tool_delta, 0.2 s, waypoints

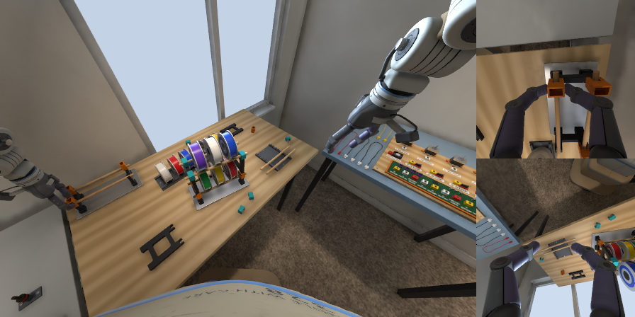R 282 296 312, 0 99 17, -97 5 -25, 52, tips 0 -34 146, 0 34 147. L -619 541 275, 0 100 0, -65 0 76, 19, tips 0 19 144, 0 -17 144. Base. Camera 1402, 0 74 67, 100 0 0

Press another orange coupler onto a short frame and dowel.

R499501500500500500501t500500500i500500500 L502498508501501500485t500475488i500537478
